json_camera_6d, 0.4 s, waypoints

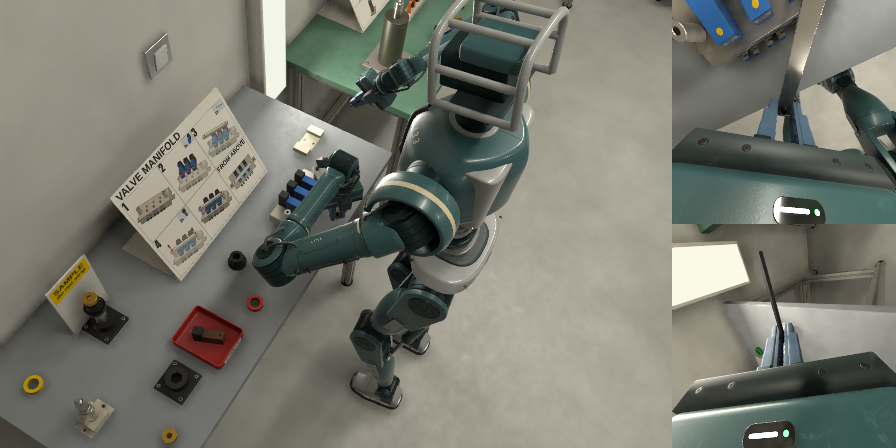R 59 -360 1790, -57 22 79, 70 64 33, 5. L 3 -26 1623, -7 55 83, 93 -26 25, 18. Base. Camera 1419, 7 -54 -84
{"right": {"position": [0.059, -0.360, 1.790], "rotation": [0.432, -0.736, 0.522, 0.695, 0.640, 0.327], "gripper": 0.005}, "left": {"position": [0.003, -0.026, 1.623], "rotation": [-0.357, -0.792, 0.495, 0.932, -0.263, 0.251], "gripper": 0.018}, "base": [0.000, 0.000, 0.000]}

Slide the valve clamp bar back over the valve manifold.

{"right": {"position": [0.060, -0.360, 1.789], "rotation": [0.432, -0.736, 0.521, 0.695, 0.640, 0.328], "gripper": 0.000}, "left": {"position": [-0.008, -0.028, 1.614], "rotation": [-0.278, -0.813, 0.512, 0.958, -0.197, 0.206], "gripper": 0.000}, "base": [0.000, 0.000, 0.000]}
